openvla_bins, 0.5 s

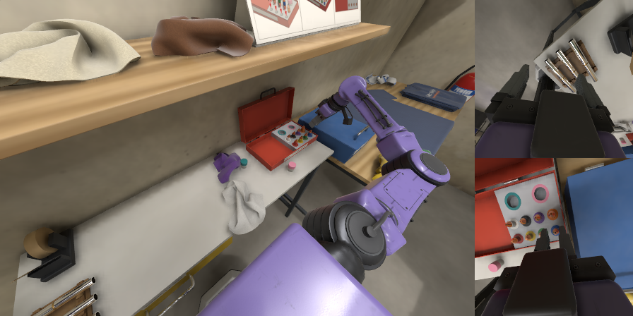R 368 -167 756, -22 39 90, 82 -42 38, 22. L -465 365 254, 1 67 74, 21 -73 66, 94. Base. Head -38 48. Camera 554, 0 -67 -74

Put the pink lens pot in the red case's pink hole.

110 149 106 126 132 130 101 128 128 128 128 128 128 255 128 128 128 128 128
